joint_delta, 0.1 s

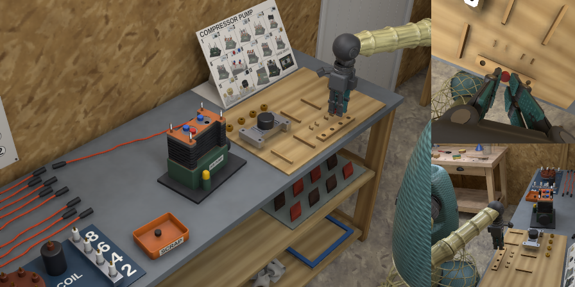R joints 118 81 72 134 -80 -94 -117, 494 -368 104, 0 0 -100, -17 -98 0, 18. Torso joints 503. Camera 92 1217 1197, 38 -69 -62, -88 -48 -1

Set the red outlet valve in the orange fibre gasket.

R486427529470525510540482
